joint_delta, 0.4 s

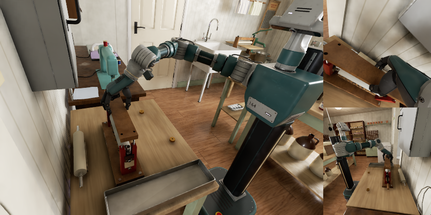R joints 102 48 -97 88 -108 65 -134, 663 -200 967, 0 0 -100, 100 0 0, 52, tips 15 14 124, 24 80 126, 6 80 125, -11 43 56, -22 42 51. Torso joints 598. Base. Camera 765 343 1339, -40 -74 -55, -90 42 10

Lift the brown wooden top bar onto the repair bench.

R518548507585493532535485t503536490i498480496m499481495r500500500l501499501 B500500500
